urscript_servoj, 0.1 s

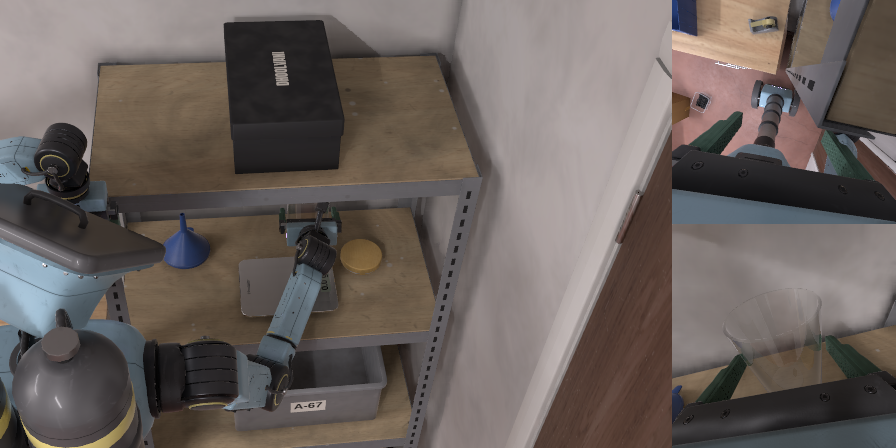R joints 25 15 25 82 -144 47 -33, 625 -477 1136, 94 -4 -33, -4 -100 0, 110. L joints 112 5 -66 97 -64 111 -79, 290 -30 1437, 0 0 -100, 0 -100 0, 110. Torso joints 495. Camera -775 -280 2558, 69 -13 -72, -13 -99 6
servoj([0.4347, 0.2612, 0.4308, 1.4356, -2.5154, 0.8231, -0.5754]) # right
rq_move(0) # right
servoj([1.9512, 0.0935, -1.1511, 1.6846, -1.1106, 1.9448, -1.3800]) # left
rq_move(0) # left
set_torso([0.495])

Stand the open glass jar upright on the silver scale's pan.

servoj([0.4877, 0.2694, 0.4089, 1.3541, -2.5192, 0.7905, -0.5881]) # right
